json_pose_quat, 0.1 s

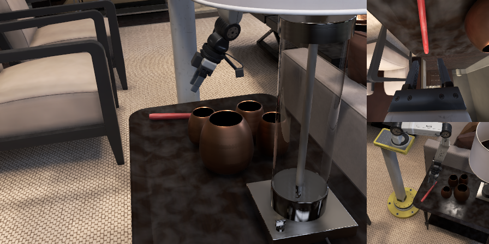R 341 -23 644, -9 -52 -85, 99 -11 -4, 38. Camera 1315 -165 1069, -87 9 -49, 14 99 -8
{"arm": {"position": [0.341, -0.023, 0.644], "rotation": [0.168, 0.714, 0.645, -0.216], "gripper": 0.038}}

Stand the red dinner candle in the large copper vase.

{"arm": {"position": [0.338, -0.006, 0.604], "rotation": [0.181, 0.743, 0.603, -0.227]}}
